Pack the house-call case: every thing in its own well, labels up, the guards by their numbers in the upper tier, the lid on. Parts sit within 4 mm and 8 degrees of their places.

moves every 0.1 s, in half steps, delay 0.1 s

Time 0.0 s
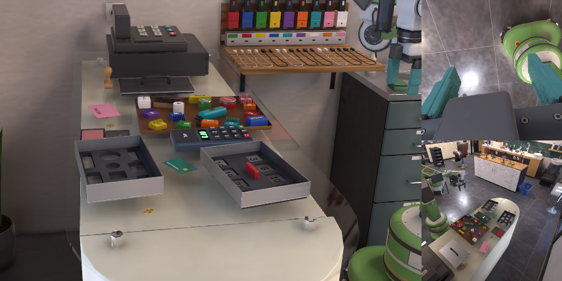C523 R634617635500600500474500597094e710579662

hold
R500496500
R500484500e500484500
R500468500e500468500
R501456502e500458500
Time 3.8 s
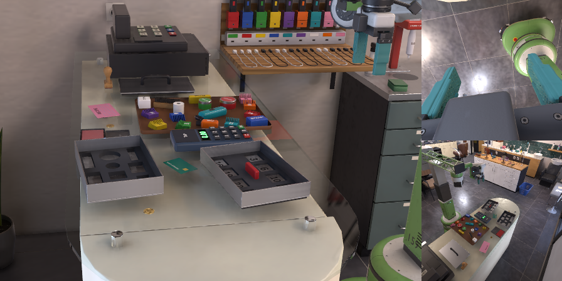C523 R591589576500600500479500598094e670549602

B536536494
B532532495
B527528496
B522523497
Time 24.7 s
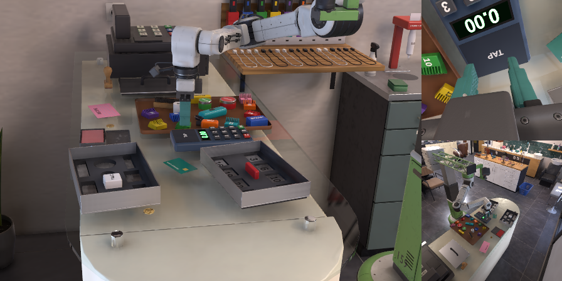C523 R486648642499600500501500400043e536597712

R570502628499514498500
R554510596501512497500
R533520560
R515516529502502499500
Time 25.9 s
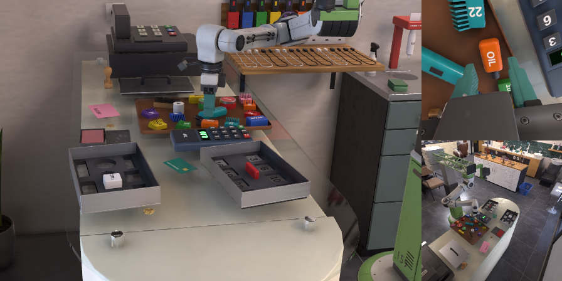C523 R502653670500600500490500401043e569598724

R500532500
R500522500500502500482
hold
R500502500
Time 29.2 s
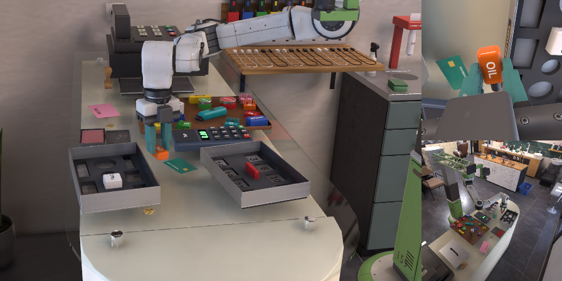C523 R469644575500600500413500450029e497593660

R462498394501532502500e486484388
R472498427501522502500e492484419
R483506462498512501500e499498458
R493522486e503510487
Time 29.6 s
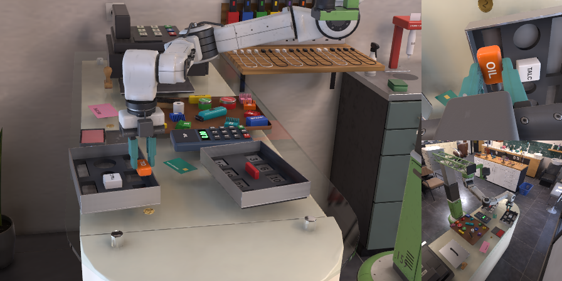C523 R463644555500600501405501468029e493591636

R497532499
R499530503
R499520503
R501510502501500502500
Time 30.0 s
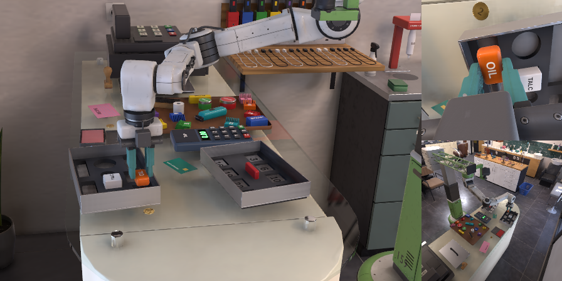C523 R462650554500600500405500469029e494593634

hold
hold
hold
R497508504495498498500
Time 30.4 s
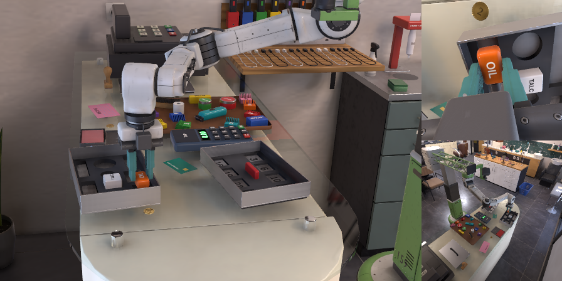C523 R462651554500600500405500469029e494594634

R496518506489498497500
R500524504486498494500
R504524500487498496500
R504524500490500498500
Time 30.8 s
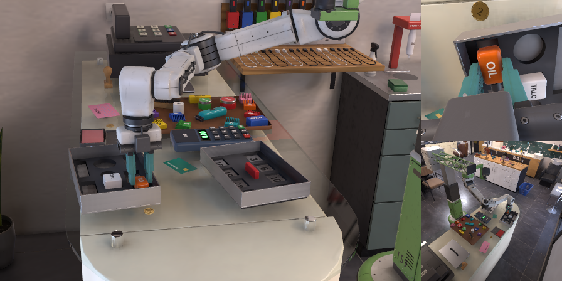C523 R462655555503600492405500468029e495597638

R501520502
R503522501
R501520502501500497510
R501518502
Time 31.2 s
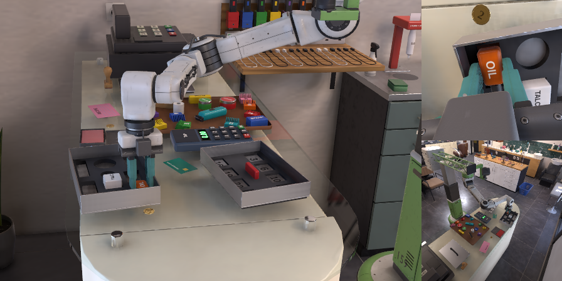C523 R463658555502599489405499468030e496601640

hold
hold
R499516503502500499503
R500508500500500500497
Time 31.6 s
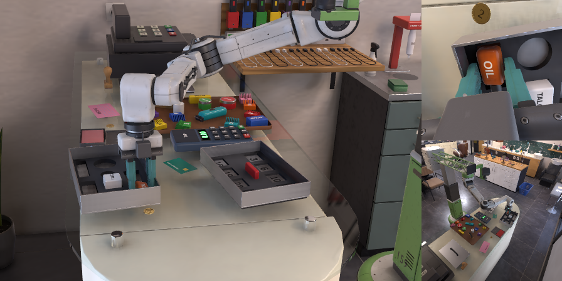C523 R462659555503599490405500468039e496601640

hold
hold
hold
hold
hold
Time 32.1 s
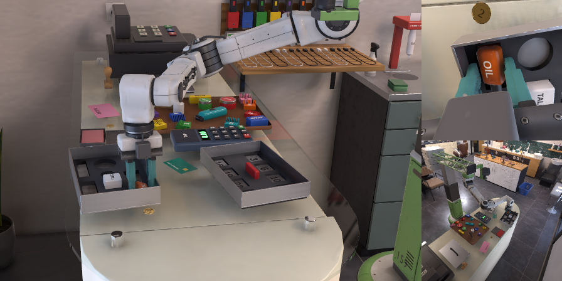C523 R463659555504599490405500468035e496601639

R497502499512500505494
R498500501520500508500
R499500498516500505500
hold
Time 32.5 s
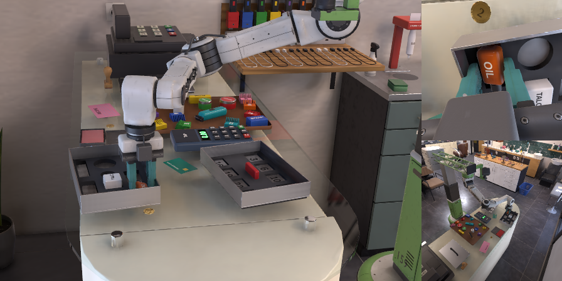C523 R463659555501600498405500468033e496600636

R500502500
R503502501501500502500
hold
R504500500
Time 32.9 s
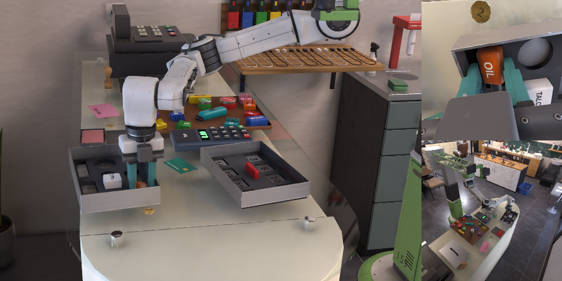C523 R463659555500600500405500468033e495599635

hold
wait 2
R500500500500500500510
R500500500500500500504
hold
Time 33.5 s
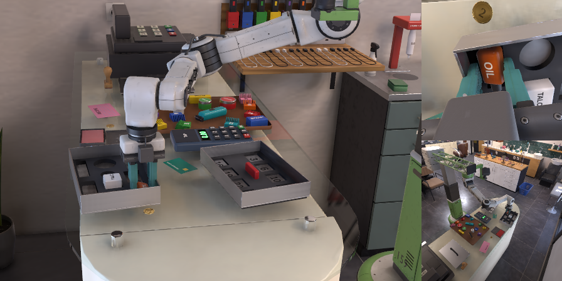C523 R463659555500600500405500468033e496599635

R498500501
R502500499
hold
hold
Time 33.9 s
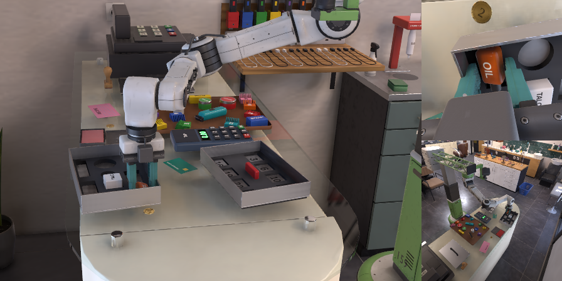C523 R463659555500600500405500468037e496599635

hold
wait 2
R501492502e496490502
R501488502500500500493
R500490500
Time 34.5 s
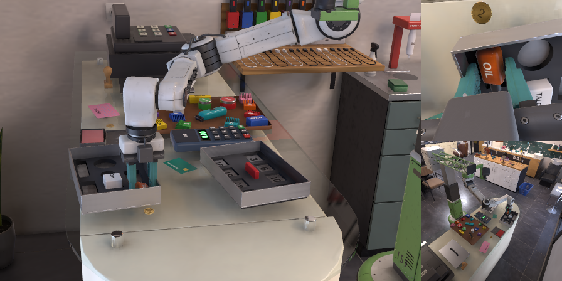C523 R463659555500600500405500468037e495598635

R502496499
hold
hold
R501500502
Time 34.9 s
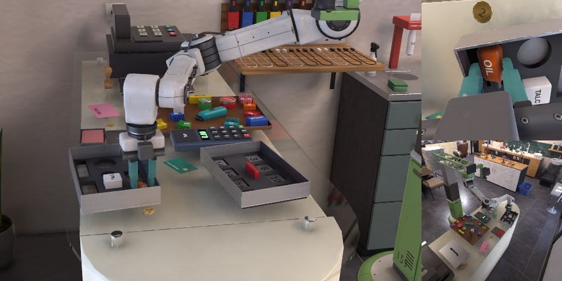C523 R463658555500600500405500468030e495597635

R503500501
R504500503
R505500502
hold
R500500500
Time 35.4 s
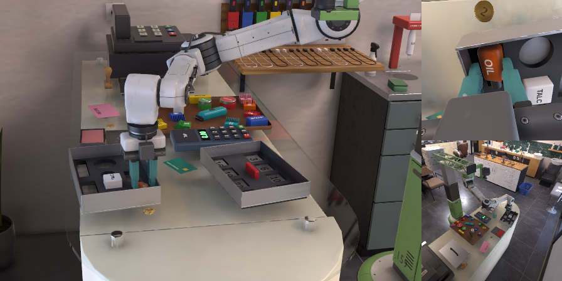C523 R464658555500600500405500468030e495598636

R496498497
R492496497
hold
R497498499
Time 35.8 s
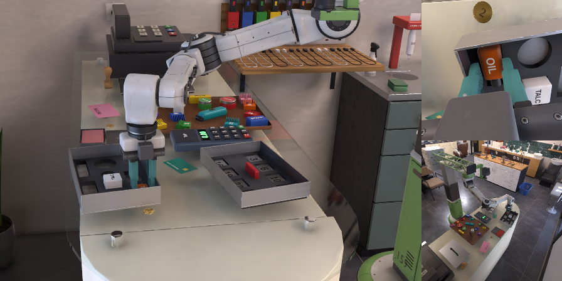C523 R463658555500600500405500468030e495597635

hold
hold
hold
R501482502
R501464502
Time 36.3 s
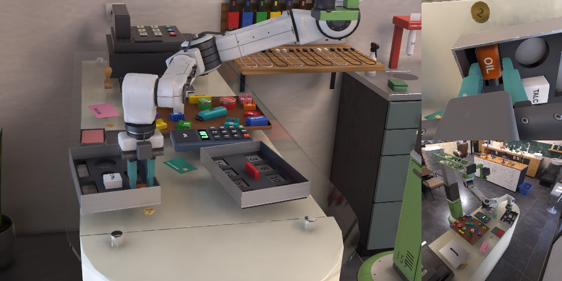C523 R463657555500600500405500468030e495597635

R500454500
R501458502
R503474519500506500500
R508490543500512500500e500500545
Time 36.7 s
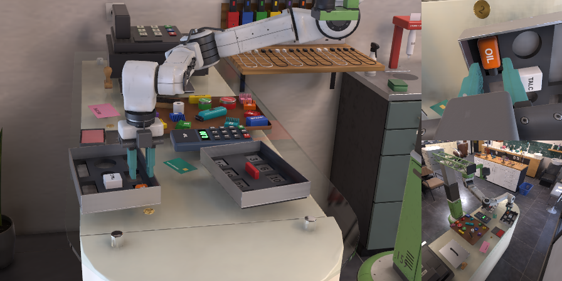C523 R463649555500600500405500468030e494594635

R517498586500524500500e508512586
R522500621500534500500e520522618
R526500639499538498500e533528631
R527500641501538497500e543524628
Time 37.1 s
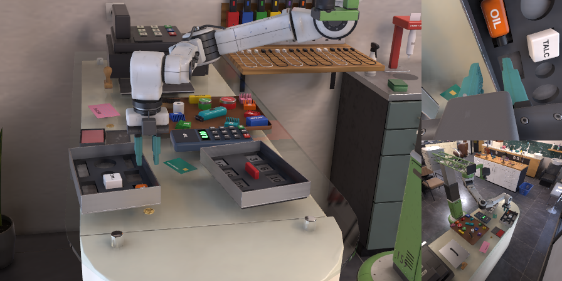C523 R465648571499600500401499484030e496596652

R527500641502540499500e549508628
R525500642502540499500e554486627
R525500642500540500500e565488624
R525500642500540500500e579502615
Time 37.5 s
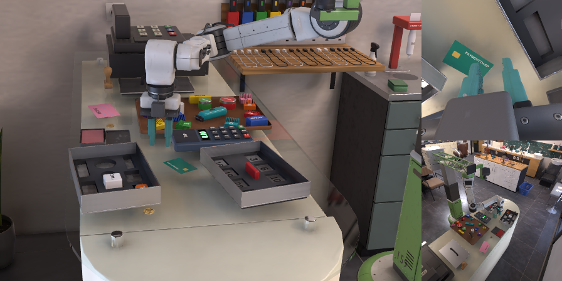C523 R471648601500600500401500512030e506598679

R527500641501540497500e587508604
R527500641501538497500e593504594
R527500641502538499500e598502587
R524500640502540499500e603502578
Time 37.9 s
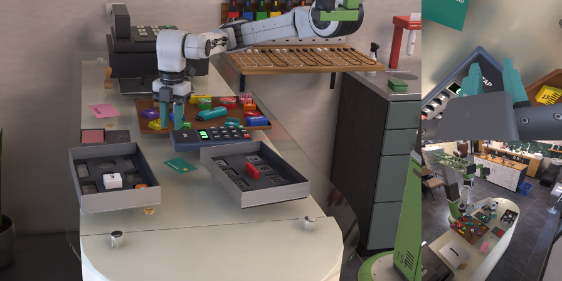C523 R476648631500600500408500540030e524599702

R524500640502540499500e603502566
R526498639500538500500e605500556
R526498639500538500500e603496548
R526500639500540500500e596494539
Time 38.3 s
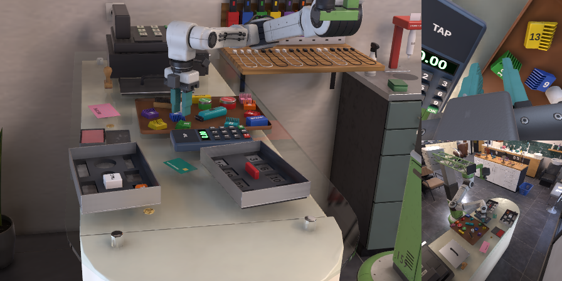C523 R482648660500600500424500564030e547599717

R526500639502540499500
R527500641502538499500
R524498640502538499500
R524498640500540500500e564490512
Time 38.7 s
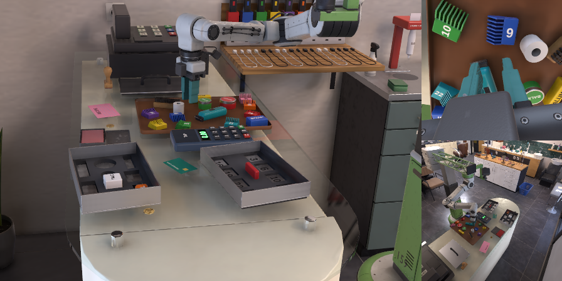C523 R487648690500600500445500584030e566598724

R526500639500540500500e555486510
R525502633500536500500e544490507
R518510601502528499500e526498502
R512516563503518501500e513502500
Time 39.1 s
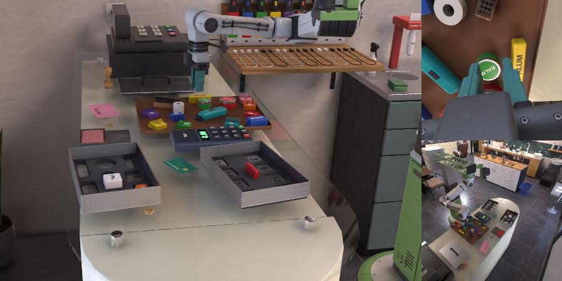C523 R493648719500600499471501596030e578596726

R506514529
R502506508500502500500
hold
hold
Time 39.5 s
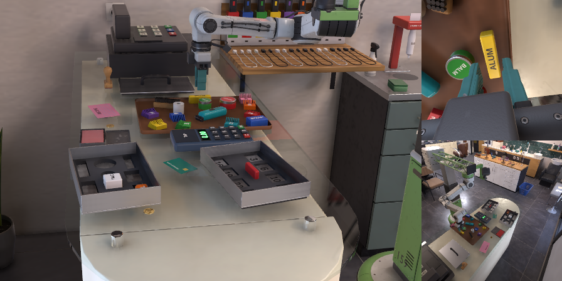C523 R494651728500600500479500598030e580597726

hold
hold
hold
R499498498
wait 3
R500512500
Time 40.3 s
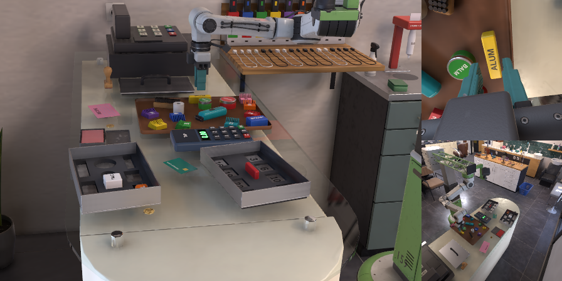C523 R494651728500600500479500598030e580597726

R502524499
R502534499
R501536502
R501532502
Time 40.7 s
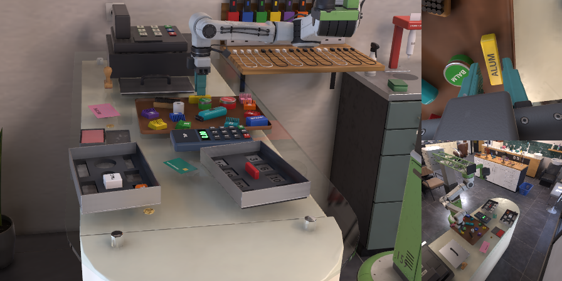C523 R494656728500600500479500598030e580599725

R500522500500500500486
hold
R500502500
hold
